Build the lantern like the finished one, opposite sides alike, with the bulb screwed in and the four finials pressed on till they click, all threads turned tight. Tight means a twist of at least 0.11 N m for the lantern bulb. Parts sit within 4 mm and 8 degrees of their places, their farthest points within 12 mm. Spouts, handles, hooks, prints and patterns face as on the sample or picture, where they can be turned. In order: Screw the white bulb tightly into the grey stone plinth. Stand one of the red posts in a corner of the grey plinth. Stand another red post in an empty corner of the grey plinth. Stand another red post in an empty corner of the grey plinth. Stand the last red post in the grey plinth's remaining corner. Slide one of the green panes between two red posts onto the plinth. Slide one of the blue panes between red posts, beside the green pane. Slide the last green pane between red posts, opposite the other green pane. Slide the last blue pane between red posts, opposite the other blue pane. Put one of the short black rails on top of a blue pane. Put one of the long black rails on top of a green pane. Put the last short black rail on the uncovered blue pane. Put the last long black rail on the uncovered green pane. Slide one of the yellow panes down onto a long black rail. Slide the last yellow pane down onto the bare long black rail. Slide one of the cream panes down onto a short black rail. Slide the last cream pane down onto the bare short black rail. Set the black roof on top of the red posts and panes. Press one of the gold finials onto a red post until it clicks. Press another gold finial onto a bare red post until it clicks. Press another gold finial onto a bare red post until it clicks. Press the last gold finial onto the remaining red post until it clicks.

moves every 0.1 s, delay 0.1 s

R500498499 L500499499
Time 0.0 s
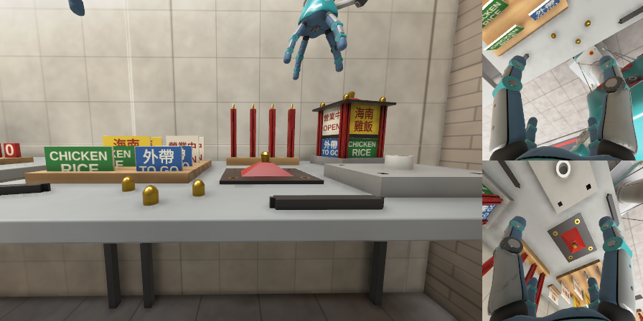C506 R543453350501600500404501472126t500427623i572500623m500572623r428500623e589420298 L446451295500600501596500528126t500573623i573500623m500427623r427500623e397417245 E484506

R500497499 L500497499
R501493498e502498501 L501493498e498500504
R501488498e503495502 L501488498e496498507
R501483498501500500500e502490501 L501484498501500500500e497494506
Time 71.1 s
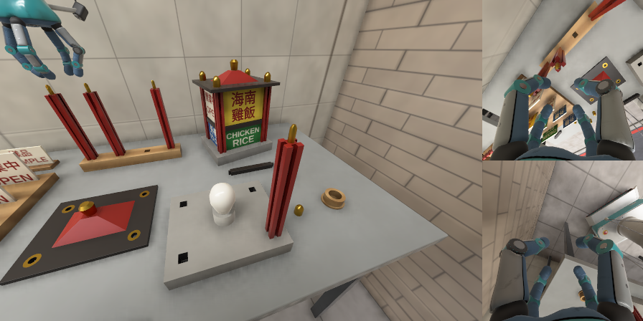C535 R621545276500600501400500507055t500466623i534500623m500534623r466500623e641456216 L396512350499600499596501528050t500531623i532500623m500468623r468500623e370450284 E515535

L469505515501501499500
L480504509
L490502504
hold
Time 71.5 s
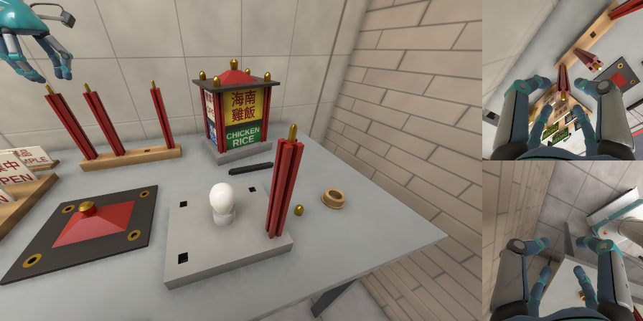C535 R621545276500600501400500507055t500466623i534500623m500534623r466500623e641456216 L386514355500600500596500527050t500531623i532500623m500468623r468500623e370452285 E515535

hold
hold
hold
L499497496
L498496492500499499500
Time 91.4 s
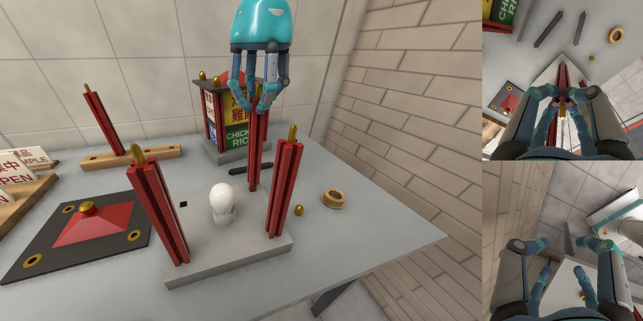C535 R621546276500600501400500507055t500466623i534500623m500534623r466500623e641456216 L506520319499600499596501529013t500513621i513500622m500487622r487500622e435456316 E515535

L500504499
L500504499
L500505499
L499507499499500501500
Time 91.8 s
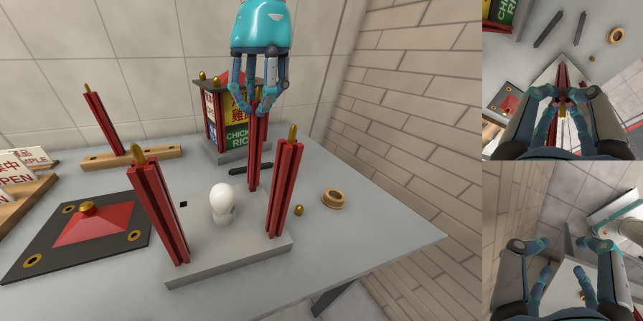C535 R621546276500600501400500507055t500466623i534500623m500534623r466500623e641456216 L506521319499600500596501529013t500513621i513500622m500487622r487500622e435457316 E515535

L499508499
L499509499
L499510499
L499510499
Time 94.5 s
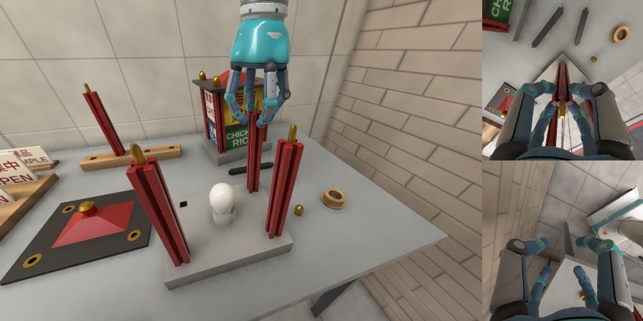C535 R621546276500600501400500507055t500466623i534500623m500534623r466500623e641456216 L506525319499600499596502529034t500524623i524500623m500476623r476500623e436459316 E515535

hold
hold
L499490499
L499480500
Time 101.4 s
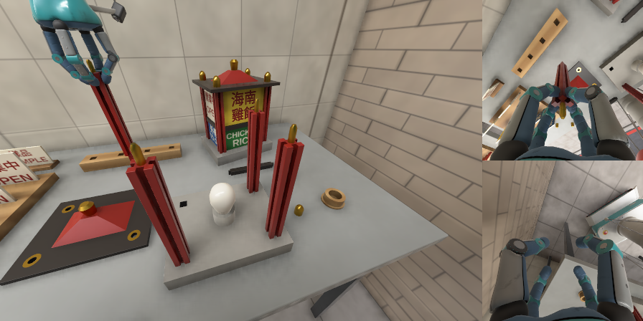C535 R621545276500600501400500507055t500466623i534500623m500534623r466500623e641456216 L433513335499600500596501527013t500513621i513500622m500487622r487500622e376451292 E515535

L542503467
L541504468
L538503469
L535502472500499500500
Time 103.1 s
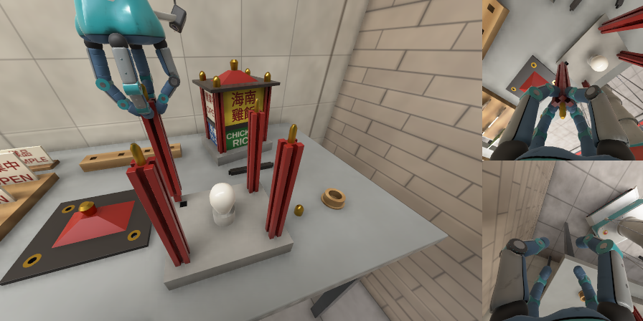C535 R621546276500600501400500507055t500466623i534500623m500534623r466500623e641456216 L467519309500600500596500528013t500513621i513500622m500487622r487500622e397453307 E515535

L502502497
Li467501472m500532475r533501474
hold
hold
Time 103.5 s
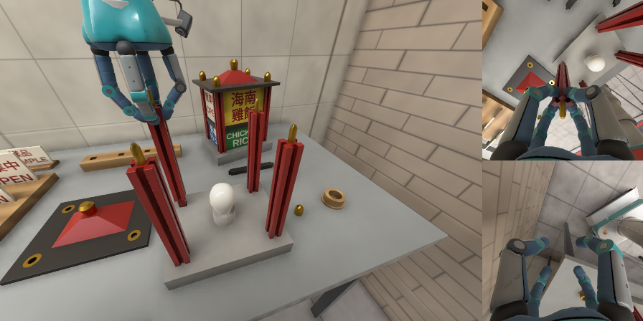C535 R621546276500600501400500507055t500466623i534500623m500534623r466500623e641456216 L468520308500600500596500528013t500513621i513500622m500487622r487500622e397454308 E515535

L500500499
L500502499
L500503499
L500504499
L500505499
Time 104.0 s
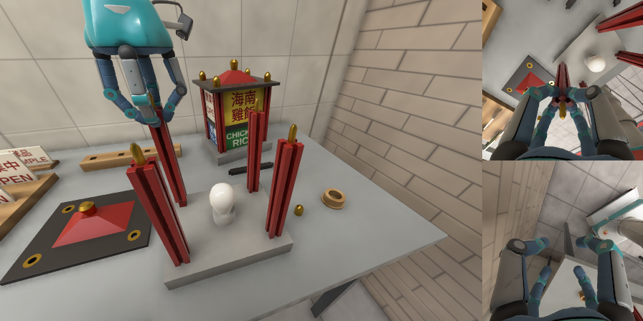C535 R621546276500600501400500507055t500466623i534500623m500534623r466500623e641456216 L469521308500600500596500528013t500513621i513500622m500487622r487500622e397454308 E515535

L499507499
L499508500500499500500
L499508499
L499509499
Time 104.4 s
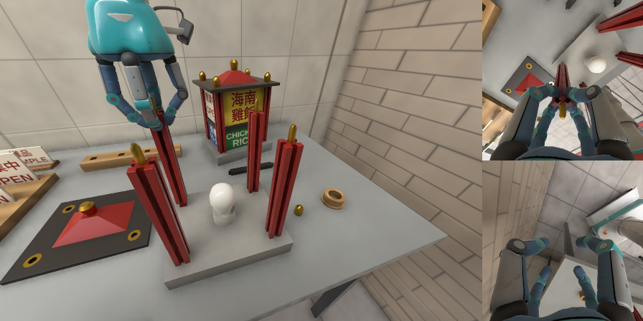C535 R621546276500600501400500507055t500466623i534500623m500534623r466500623e641456216 L469523309500600501596500529013t500513621i513500622m500487621r487500622e398455308 E515535

L499510499
L499510499
L499510499499500500500
L498511499
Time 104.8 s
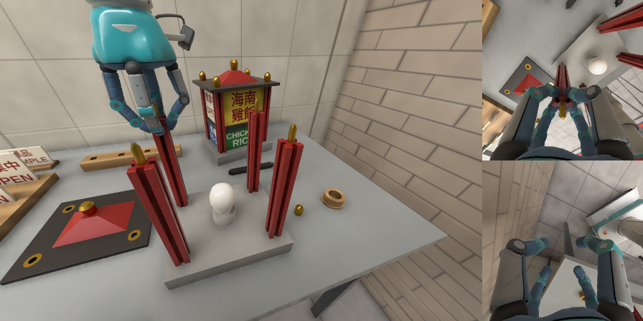C535 R621546276500600501400500507055t500466623i534500623m500534623r466500623e641456216 L469525309500600501596499529013t500513621i513500622m500487621r487500622e398457309 E515535

L498511500
L499510499
L499512499
L498513499
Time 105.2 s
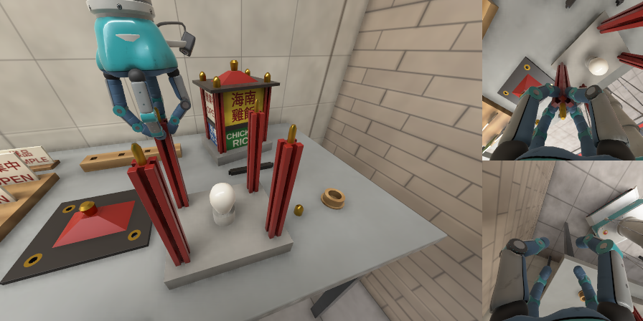C535 R621546276500600501400500507055t500466623i534500623m500534623r466500623e641456216 L469526309501600501596499529013t500513621i513500622m500487621r487500621e398458309 E515535

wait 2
L498509499
L498504499
L498500499
L499497499t500483489i473500482m500526482r526500482
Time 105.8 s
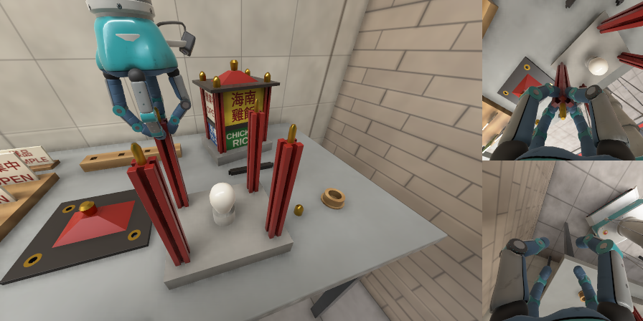C535 R621546276500600501400500507055t500466623i534500623m500534623r466500623e641456216 L469526308500600500596500529013t500513621i513500622m500487621r487500621e398457308 E515535

L499497499t500494497i490500495m500510495r510500495
Lt500501500i501500500m500499500r499500500
Lt500502500i501500500m500499500r499500500
Lt500502499i502500499m500498499r498500499
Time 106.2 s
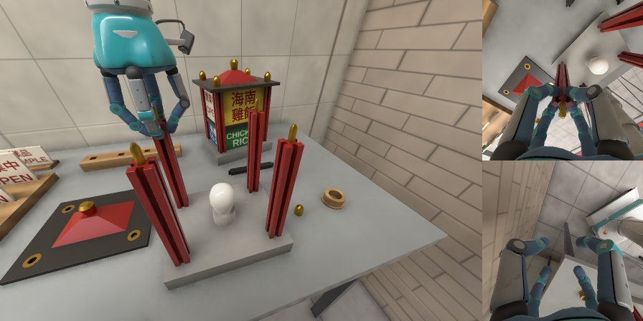C535 R621545276500600501400500507055t500466623i534500623m500534623r466500623e641456216 L469525308500600500596500529017t500515622i515500623m500485622r485500622e398457308 E515535

Lt500503499i503500499m500497499r497500499
Lt500509501i509500500m500491500r491500500
Li510500501m500491501r490500501
Li507500501r493500501
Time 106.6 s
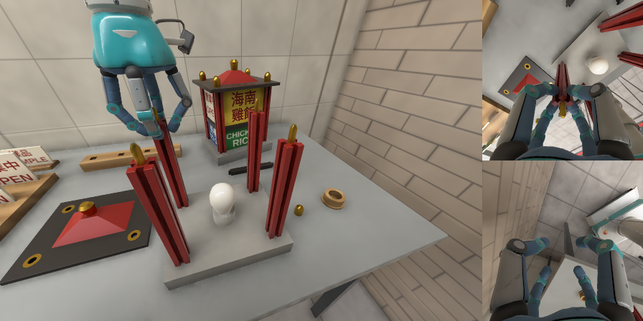C535 R621545276500600501400500507055t500466623i534500623m500534623r466500623e641456216 L469525308500600500596500529029t500522622i521500622m500479622r479500622e398457308 E515535

Lt500502501m500497501r497500501
hold
hold
L500491500
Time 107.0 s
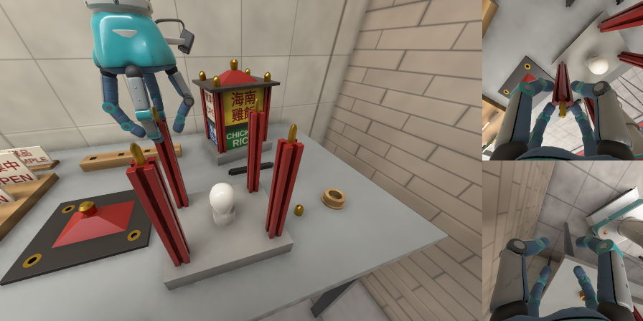C535 R621546276500600501400500507055t500466623i534500623m500534623r466500623e641456216 L469525308500600500596500529037t500525623i525500623m500475623r474500623e398457308 E515535

L500481500e499487497
L499469499
L495461498t500496500i496500500m500504500r504500500
L481468496500497500500r505500500
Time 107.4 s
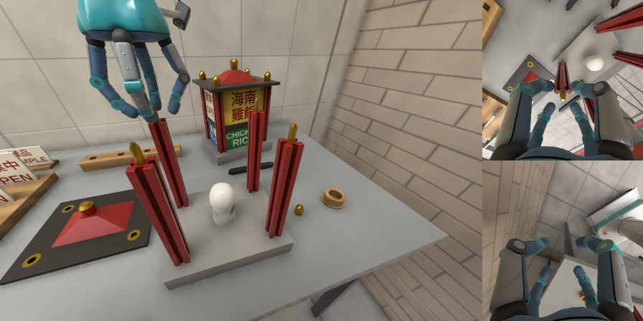C535 R621545276500600501400500507055t500466623i534500623m500534623r466500623e641456216 L468513308500600500596500529036t500524623i525500623m500475623r475500623e396450306 E515535

L466481494500495500500t500499500i499500500m500501500r501500500
L456496492500493500500t500493497i490500496m500510496r511500496
L451506491500492500500t500499500i498500500m500502500r502500500
L450510490500492500500t500494498i492500497m500508497r509500497
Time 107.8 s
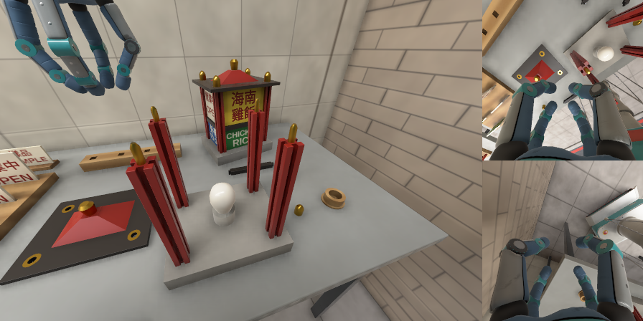C535 R621545276500600501400500507055t500466623i534500623m500534623r466500623e641456216 L450510305501600500592499538023t500519622i518500621m500482621r482500622e379448293 E515535

L449510490500492500500t500490496i486500494m500514494r514500493
L450510490500492500500t500502501i502500501m500497501r497500501
L450510491500492501500m500493503
L450510491500492500500
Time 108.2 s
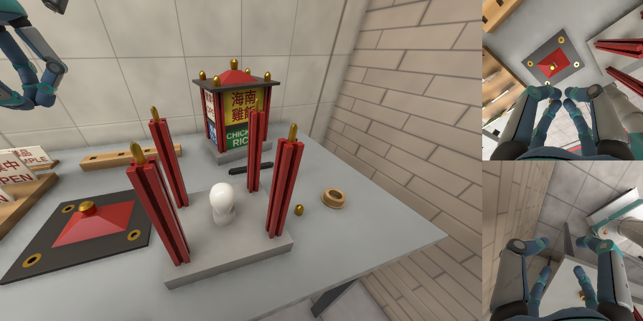C535 R621545276500600501400500507055t500466623i534500623m500534623r466500623e641456216 L428515301500600501587499549021t500518622i516500621m500484621r485500621e363447271 E515535

L450510491500492500500i505500502
L450509491500492500500
L450510492500492500500e492494451
L450510492500492500500
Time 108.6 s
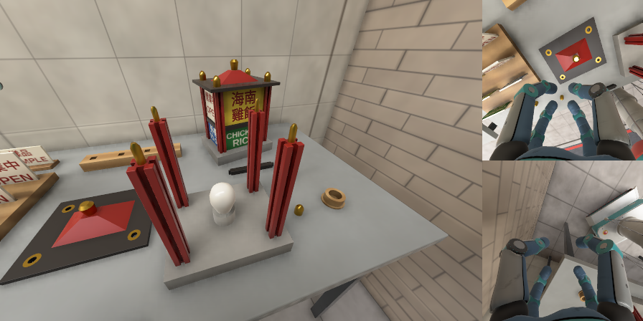C535 R621545276500600501400500507055t500466623i534500623m500534623r466500623e641456216 L409520298501600500582499558028t500521623i520500623m500479623r480500623e358445253 E515535

L450510492500492500500
L449510491500492501500
L450510492500492501500
L450510492500492500500
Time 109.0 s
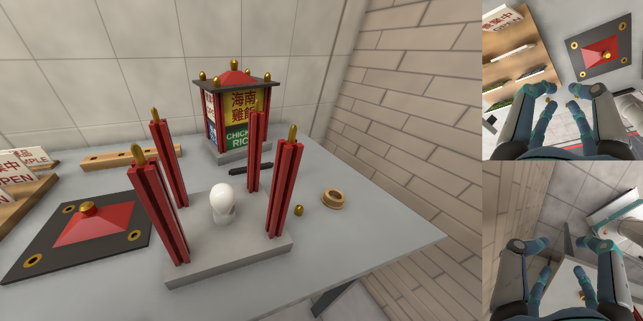C535 R621546276500600501400500507055t500466623i534500623m500534623r466500623e641456216 L384525293500600500573500568028t500521623i520500623m500479623r480500623e358442233 E515535

L449510492500492500500e503499481
L449510492500492500500e502501486
L449510492501492500500e501501491
L449510492500492501500e500501495
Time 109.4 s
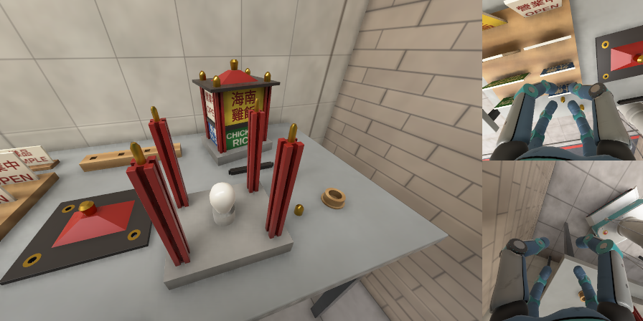C535 R621545276500600501400500507055t500466623i534500623m500534623r466500623e641456216 L361530290501600500564499576028t500521623i520500623m500479623r480500623e359441226 E515535

L449510492500492501500
L450511493500492500500
L450510492500492500500
L453509492500492501500
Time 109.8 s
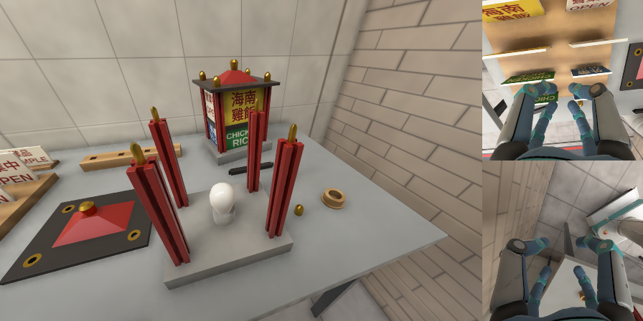C535 R621545276500600501400500507055t500466623i534500623m500534623r466500623e641456216 L339535286501600500555500584028t500521623i520500623m500479623r480500623e358442228 E515535

L458508493500493501500e496508508
L469507495500495500500
L480505497
L490502498
